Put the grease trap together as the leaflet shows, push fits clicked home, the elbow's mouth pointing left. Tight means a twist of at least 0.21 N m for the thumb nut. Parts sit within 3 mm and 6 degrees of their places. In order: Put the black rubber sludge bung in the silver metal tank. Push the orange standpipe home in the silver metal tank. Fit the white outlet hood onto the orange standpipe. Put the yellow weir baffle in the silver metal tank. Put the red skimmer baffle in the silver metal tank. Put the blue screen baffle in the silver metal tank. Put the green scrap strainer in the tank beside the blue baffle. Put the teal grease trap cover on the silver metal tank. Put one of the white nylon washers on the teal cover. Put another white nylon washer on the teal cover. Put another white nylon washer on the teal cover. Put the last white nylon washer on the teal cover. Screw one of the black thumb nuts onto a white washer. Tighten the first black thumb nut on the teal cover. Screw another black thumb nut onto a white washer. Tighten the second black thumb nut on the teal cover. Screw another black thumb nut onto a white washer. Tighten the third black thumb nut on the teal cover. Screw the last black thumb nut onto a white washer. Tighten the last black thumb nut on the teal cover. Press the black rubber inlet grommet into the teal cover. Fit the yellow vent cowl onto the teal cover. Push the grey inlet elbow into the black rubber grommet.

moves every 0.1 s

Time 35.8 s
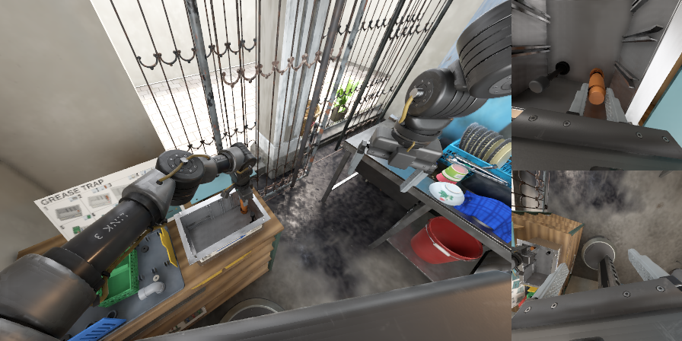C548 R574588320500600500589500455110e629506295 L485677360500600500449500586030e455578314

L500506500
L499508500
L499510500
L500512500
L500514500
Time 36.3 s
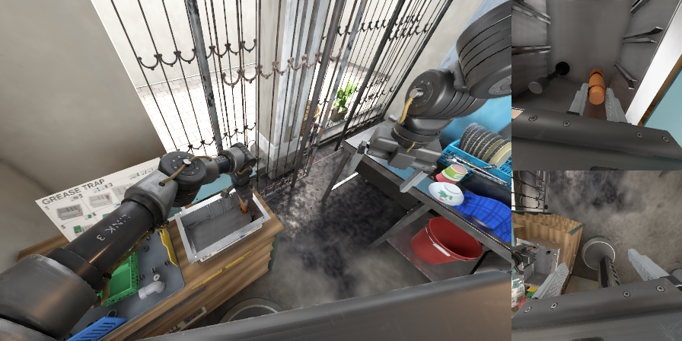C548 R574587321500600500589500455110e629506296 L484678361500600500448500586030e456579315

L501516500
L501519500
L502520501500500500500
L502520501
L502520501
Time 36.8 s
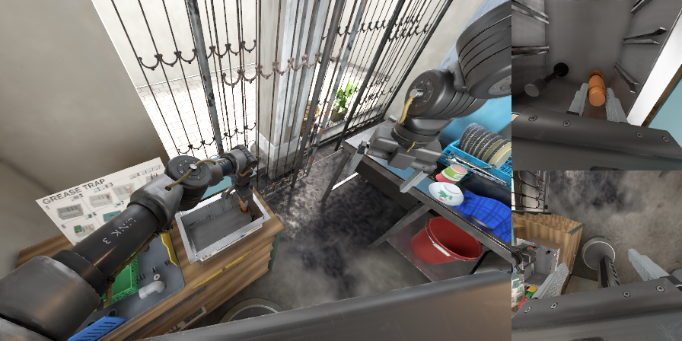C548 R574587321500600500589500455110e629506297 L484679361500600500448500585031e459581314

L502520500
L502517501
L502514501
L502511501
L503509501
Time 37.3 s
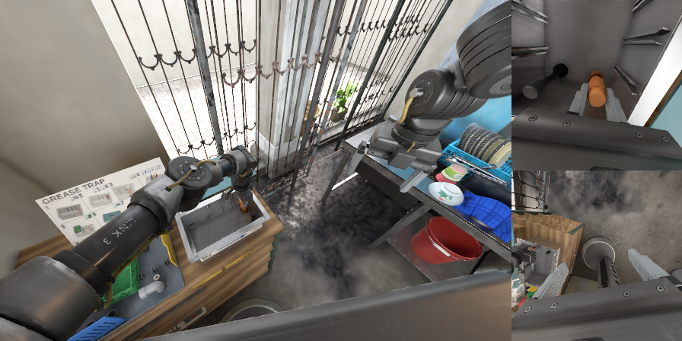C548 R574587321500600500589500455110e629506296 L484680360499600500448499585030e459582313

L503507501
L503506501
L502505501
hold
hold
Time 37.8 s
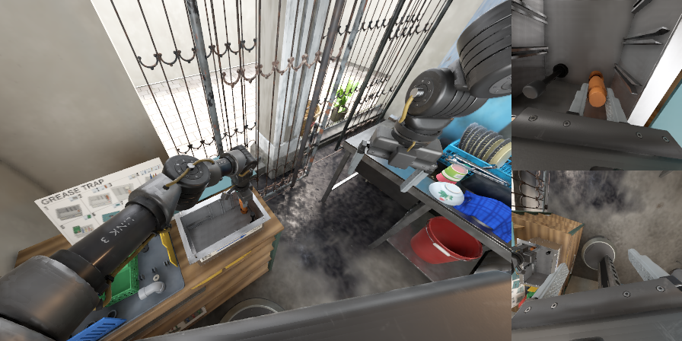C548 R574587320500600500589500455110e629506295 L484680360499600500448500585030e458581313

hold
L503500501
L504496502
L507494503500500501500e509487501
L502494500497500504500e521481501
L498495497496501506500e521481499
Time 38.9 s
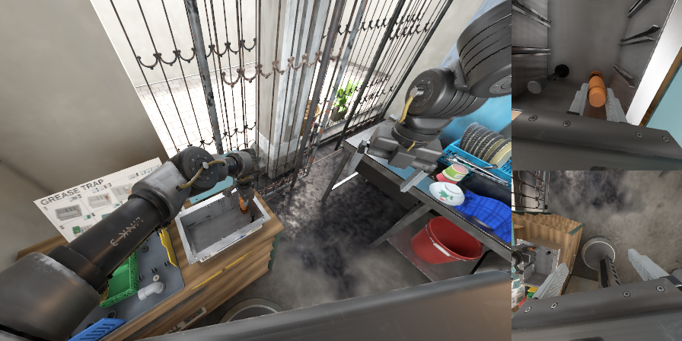C548 R574587320500600500589500455110e629505295 L484678359495600497448500586030e463574313

R501500499
hold
L500502498
L499505498500500499500
L499507499
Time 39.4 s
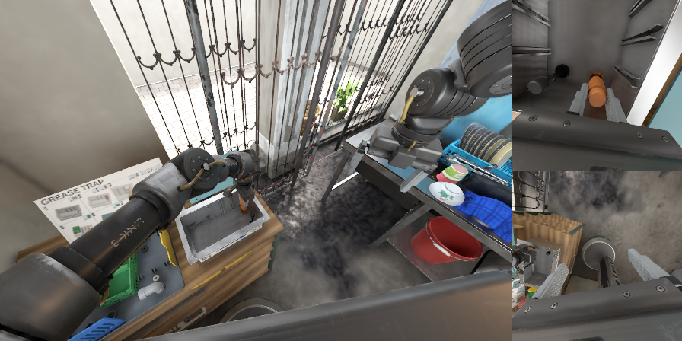C548 R574587320500600500589500455110e629505295 L484679359495600497448500586030e462575313

L499506500e501510496
hold
hold
hold
hold
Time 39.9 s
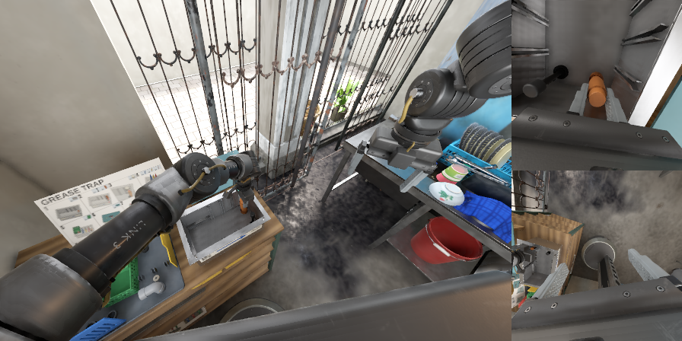C548 R574588320500600500589500455110e629506295 L484680359495600497448500586030e463578312

L500501500
hold
L500502500e501506497
L500502500e502507497
hold
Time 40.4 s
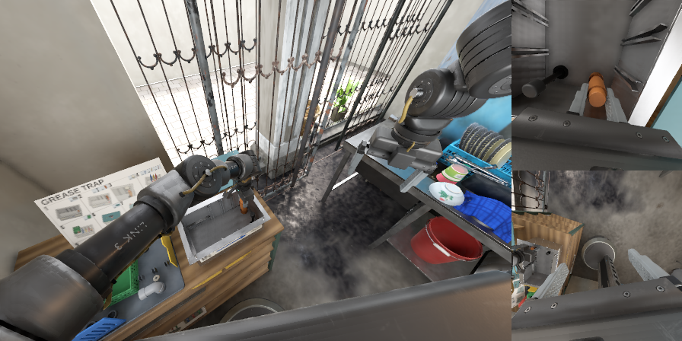C548 R574588320500600500589500455110e629506295 L484681359495600497449500586030e464579311

hold
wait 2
L500500500
L500501500
L500503500
L500504500
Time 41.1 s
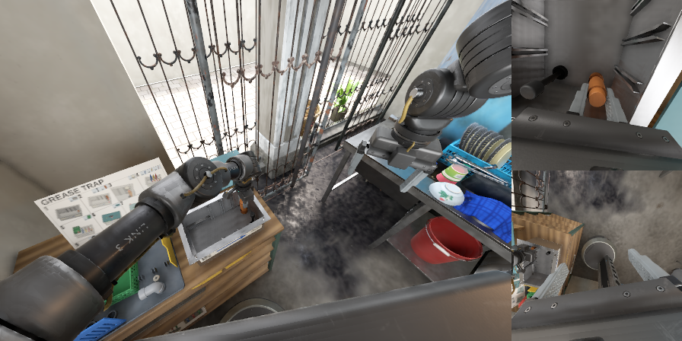C548 R574588320500600500589500455110e629506295 L484681359495600497448500586030e464580311

hold
hold
hold
L500500500501500500510
hold
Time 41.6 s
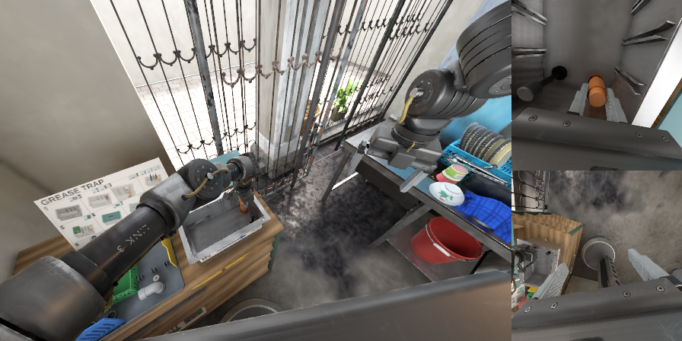C548 R574588320500600500589500455110e629506295 L484682359495600497448500586030e464581310

hold
hold
hold
hold
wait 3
L500499499500499498500
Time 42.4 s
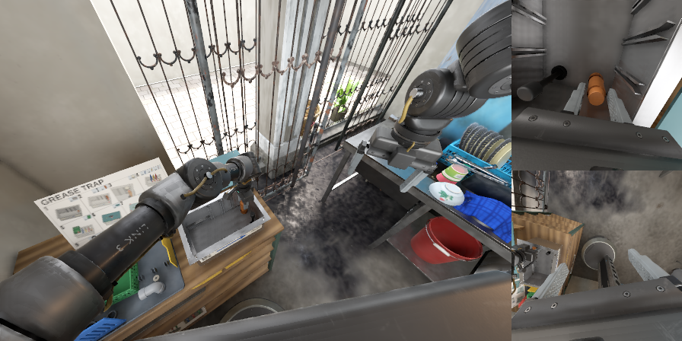C548 R574588320500600500589500455110e629506295 L484682359495600498448500586040e464581311

L500497499501499497500
L500496500502500496500
L501497500502500497500
L501498500501500498500e490499502
Le496502500
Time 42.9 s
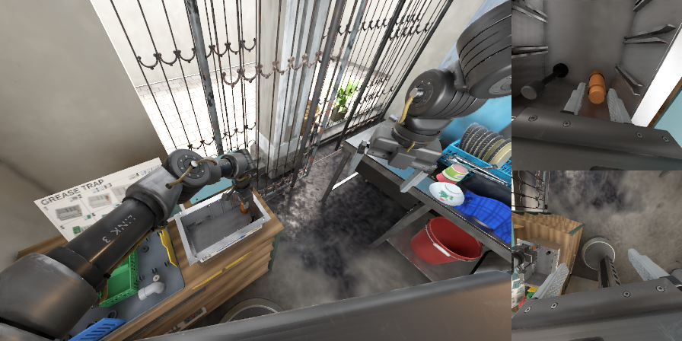C548 R574587320500600500589500455110e630506295 L485681359500600500448500585040e458577314

hold
hold
hold
hold
L499500499
L499500499
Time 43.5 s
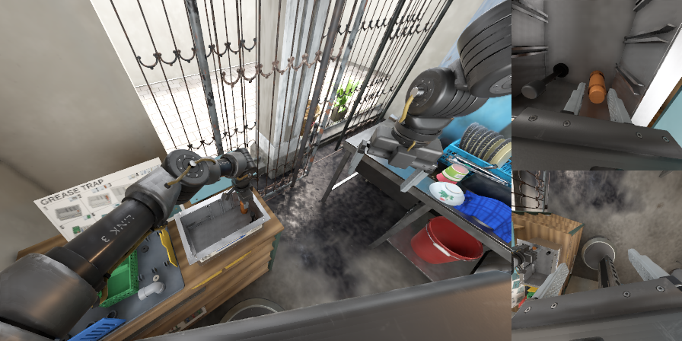C548 R574587320500600500589500455110e629505295 L484681359500600500448500585040e457578314

hold
hold
L500500500501500500460
hold
hold
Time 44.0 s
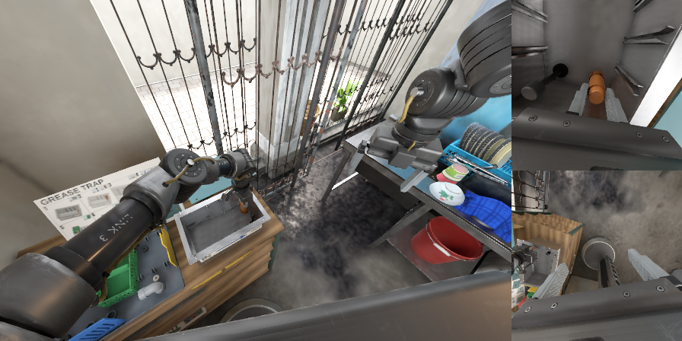C548 R574587320500600500589500455110e629505295 L484681359500600500448499585031e456577314

hold
hold
L500500500500501500500
hold
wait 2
L500502500e502506497
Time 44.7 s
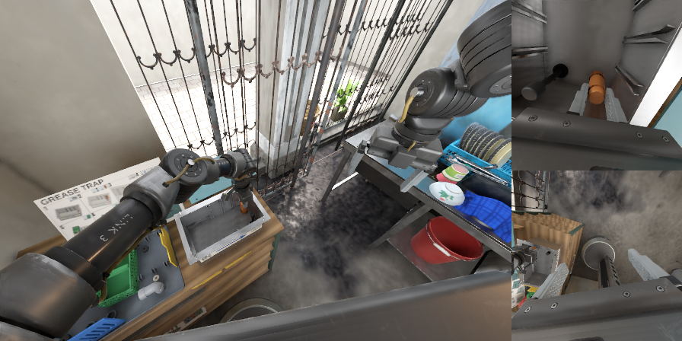C548 R574587320500600500589500455110e629505295 L484681359500600500449499586030e456577314

L500504500
L500506500
L500509500
L500511500
L500512500
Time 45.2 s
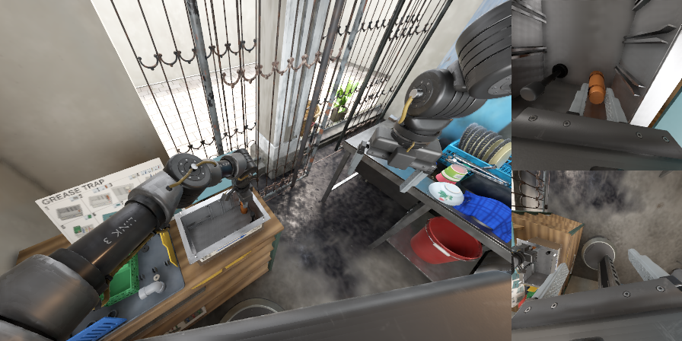C548 R574588321500600500589500455110e629506296 L484682360500600501448499586030e458580314

hold
L500509500
L500506500
L500504500
L500502500
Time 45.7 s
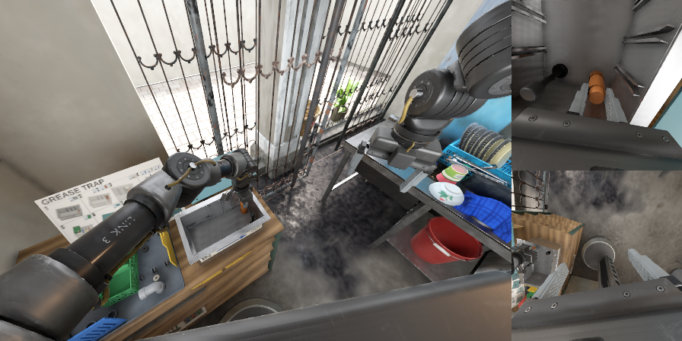C548 R574588320500600500589500455110e629506295 L484681360500600500448500586030e457580313

L500501500
L501500500
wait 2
L501499500
L501498500
hold
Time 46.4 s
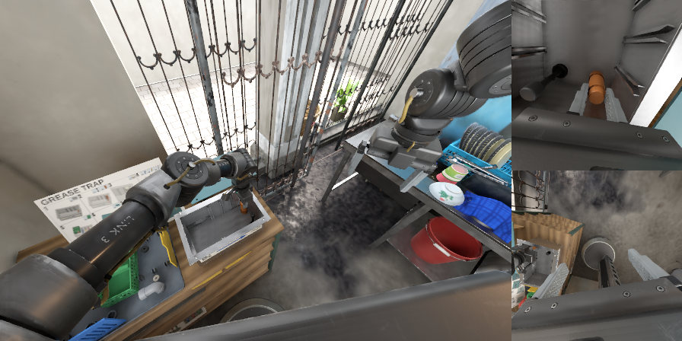C548 R574588320500600500589500455110e629506295 L484681359500600500448499586030e457579313

hold
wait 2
L501497500e498501499
Le498502499
hold
hold
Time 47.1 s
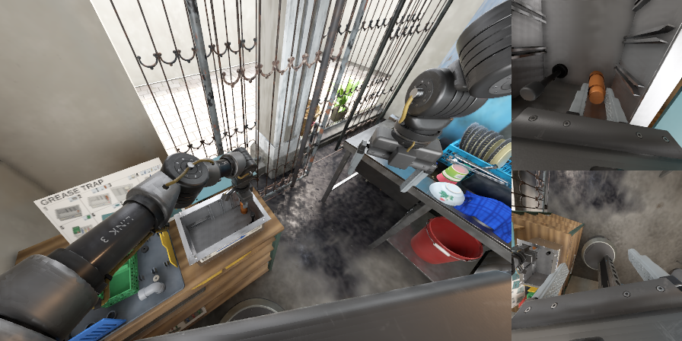C548 R574588320500600500589500455110e629506294 L484681359500600500449499586030e457580313

hold
L501498500500500499510
L501499500
hold
L499500499
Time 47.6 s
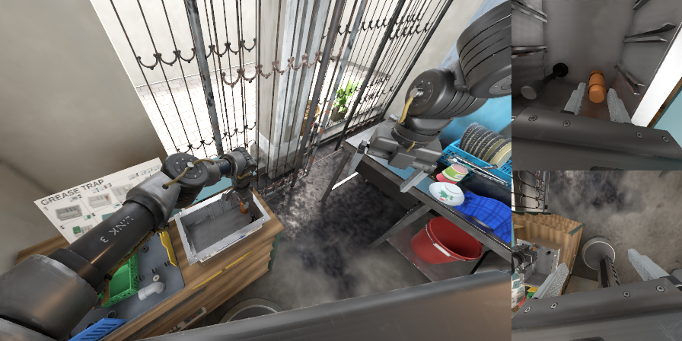C548 R574588320500600500589500455110e629506295 L484681359500600500449500586040e456580313

hold
hold
hold
hold
hold
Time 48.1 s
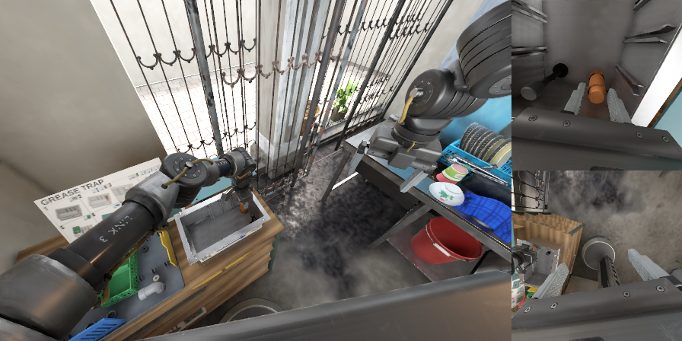C548 R574588320500600500589500455110e629506295 L484681359500600500448500586040e456580313

L500490500
L499480499
L496464498
L491456493500502500513
L480456484500505500500
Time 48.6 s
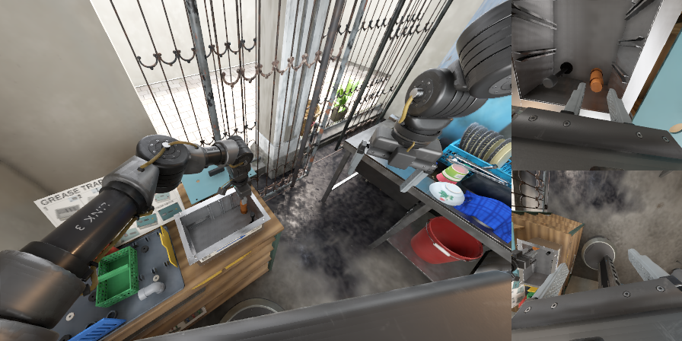C548 R574588320500600500589500455110e629506295 L482667358500600501450499587040e447571317

L468465474499508500500
L457480466499510500500e437476504
L453491463499511500500
L451499461499511500500
L451501460499511500500
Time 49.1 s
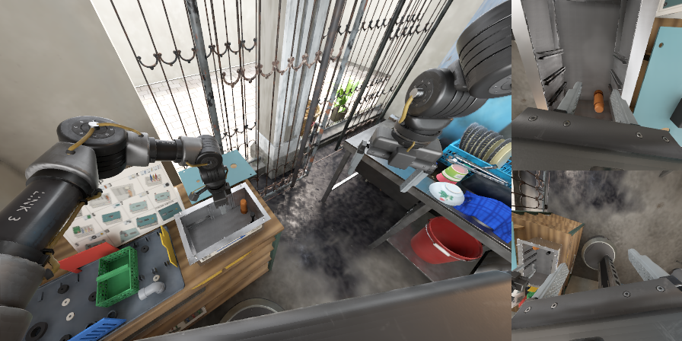C548 R574588320500600500589500455110e629506295 L462660341500600501465499594053e418560318

L452502461499511500500
L452502461499511500500e450495485
L453502462499511500500e451494482
L451503461499512500500e451494479
L452503461500512500500
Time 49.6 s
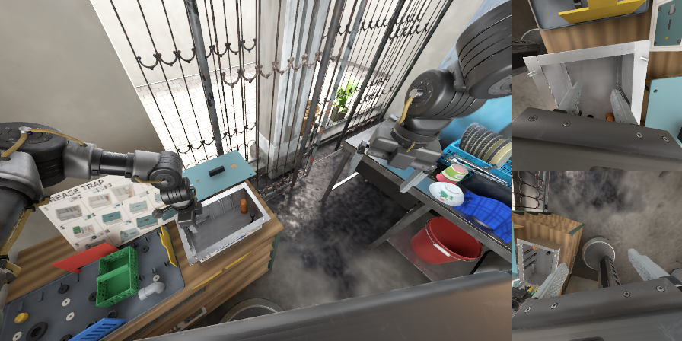C548 R574588320500600500589500455110e629506295 L439661323500600500483500599053e393558310

L452503462500511500500
L453503462500511500500
L453504462499511500500
L453505462499511501500e452507460
L453505463500511501500e454509455
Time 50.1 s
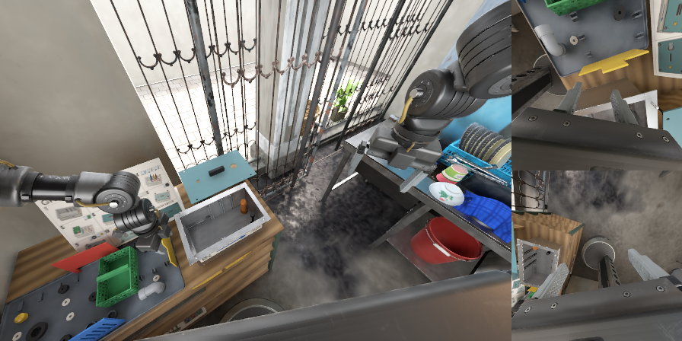C548 R574588320500600500589500455110e629506295 L417663304500600500502500600053e370558294

L453505462500511500500e455505450
L453505462500511500500e457506444
L453506462500511500500e460507439
L452507462500511501500e464507436
L452507462500511500500e470501435
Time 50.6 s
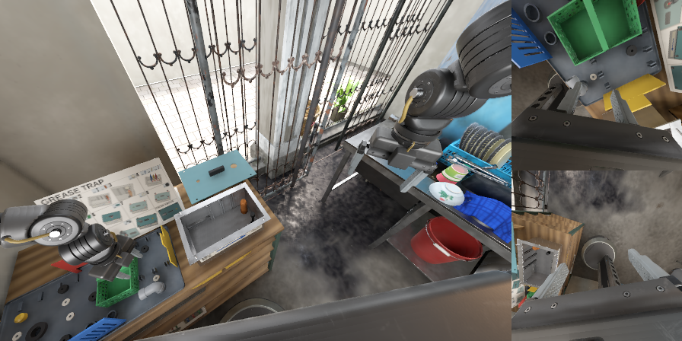C548 R574588320500600500589500455110e629506295 L394666286500600501521499598053e350562266

L453507462500511500500e474500432
L454507462500511500500e479501430
L453507462500511501500
L452508462500512501500
L453509463500512500500
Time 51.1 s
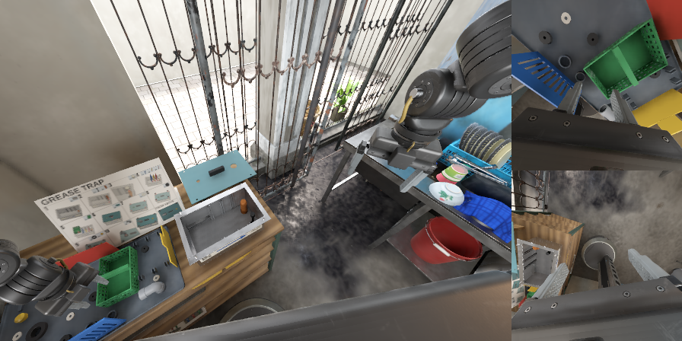C548 R574588320500600500589500455110e629506295 L372670268500600500539500592053e341561234

L453510463500511500500
L454510464500511500500
L454510463500511501500
L454510463500511500500
L453511462500511500500
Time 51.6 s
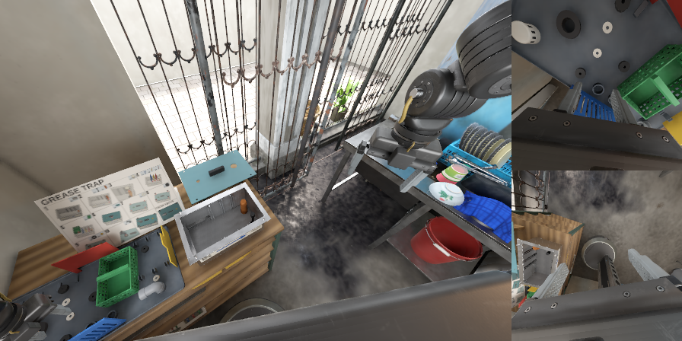C548 R574588320500600500589500455110e629506295 L350675250501600500555500584053e341558212

L452511463500511500500
L453511463500511501500
L453511463501511501500
L455511464501511501500
L458510466500511500500
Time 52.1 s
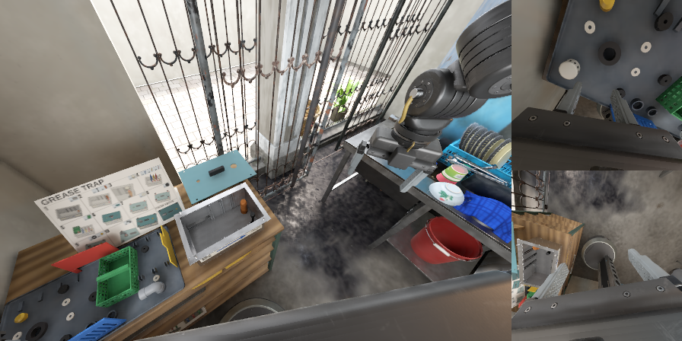C548 R574588320500600500589500455110e629506295 L328680232500600501569499572053e342556205

L463510471500509500500
L470510476500507500500
L481511485500504501500
L490511492500503501500
L497508498
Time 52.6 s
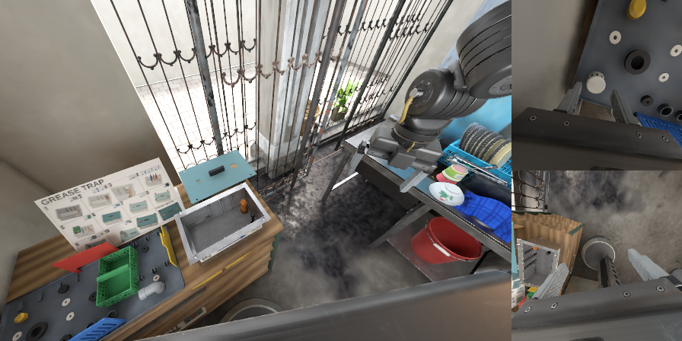C548 R574588320500600500589500455110e629506295 L317685223500600500576500565053e342558209

hold
hold
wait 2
L500500500
L501500500
hold
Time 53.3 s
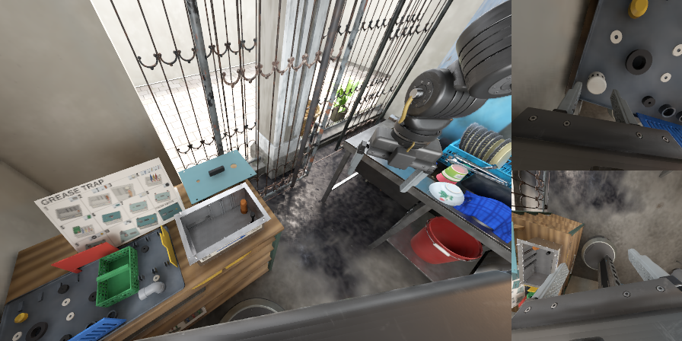C548 R574588320500600500589500455110e629506295 L317686223500600500576500565053e342559210

hold
hold
L500505500
L500511500
L500517500
L500517499
